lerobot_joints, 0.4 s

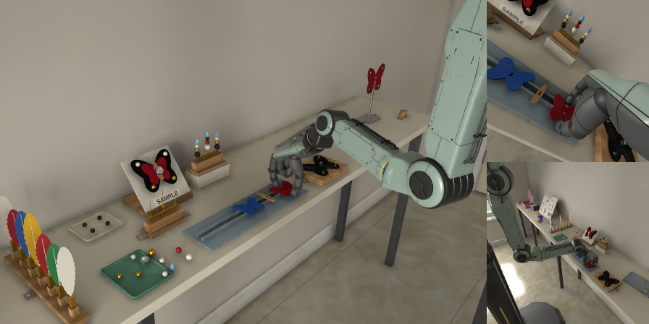R joints 18 -4 99 12 -60 -21, 540 -91 24, 0 0 -100, 100 0 0, 30, tips 19 22 148, 20 90 150, 8 52 90, -13 48 79. Torso joints 753. Base. Camera -185 848 694, 62 -65 -45, -71 -70 3
{"j1.pos": 18.1, "j2.pos": -3.8, "j3.pos": 99.1, "j4.pos": 12.5, "j5.pos": -60.2, "j6.pos": -20.8, "grip.pos": 26, "thumb_x.pos": 19.3, "thumb_y.pos": 22.0, "thumb_z.pos": 148.2, "index_x.pos": 19.7, "index_y.pos": 90.3, "index_z.pos": 149.7, "middle_x.pos": 8.2, "middle_y.pos": 52.2, "middle_z.pos": 89.7, "ring_x.pos": -13.4, "ring_y.pos": 48.3, "ring_z.pos": 79.2, "t1.pos": 753.3, "forward.pos": 0.0, "left.pos": 0.0, "turn_left.pos": 0.0}

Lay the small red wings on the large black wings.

{"j1.pos": 18.1, "j2.pos": -3.7, "j3.pos": 99.0, "j4.pos": 12.4, "j5.pos": -60.2, "j6.pos": -20.8, "grip.pos": 10, "thumb_x.pos": 19.4, "thumb_y.pos": 35.4, "thumb_z.pos": 148.2, "index_x.pos": 20.7, "index_y.pos": 77.4, "index_z.pos": 149.8, "middle_x.pos": 7.4, "middle_y.pos": 52.6, "middle_z.pos": 90.1, "ring_x.pos": -13.4, "ring_y.pos": 48.2, "ring_z.pos": 78.6, "t1.pos": 753.3, "forward.pos": 0.0, "left.pos": 0.0, "turn_left.pos": 0.0}
